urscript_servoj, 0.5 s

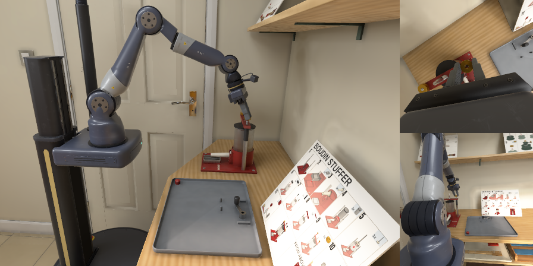R joints -7 38 74 -12 45 -154, 649 38 260, 41 -10 -91, -23 -97 0, 28. Torso joints 555. Base. Camera 507 -1006 546, -5 94 -33, 100 6 2
servoj([-0.1176, 0.6594, 1.2934, -0.2024, 0.7876, -2.6813])
rq_move(189)
set_torso([0.555])
set_base([0.000, 0.000, 0.0000])

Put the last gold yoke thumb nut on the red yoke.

servoj([-0.1176, 0.6756, 1.3097, -0.2097, 0.7552, -2.6713])
rq_move(255)
